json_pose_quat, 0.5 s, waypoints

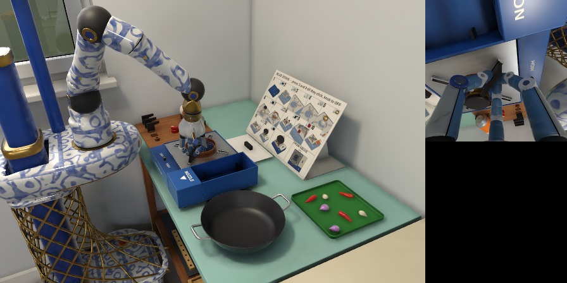R 364 -205 109, -3 19 -98, -73 67 15, 3, tips 0 -14 147, 5 5 145, -6 4 145. Base. Camera 54 -1198 738, 32 81 -50, 92 -39 -5
{"arm": {"position": [0.364, -0.205, 0.109], "rotation": [0.023, -0.397, 0.913, 0.093], "gripper": 0.003, "thumb": [0.000, -0.014, 0.147], "index": [0.005, 0.005, 0.145], "middle": [-0.006, 0.004, 0.145]}, "base": [0.000, 0.000, 0.000]}

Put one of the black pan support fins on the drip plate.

{"arm": {"position": [0.360, -0.195, 0.103], "rotation": [0.014, -0.395, 0.918, -0.024], "gripper": 0.000, "thumb": [0.000, -0.001, 0.140], "index": [-0.007, -0.004, 0.136], "middle": [0.007, -0.004, 0.136]}}
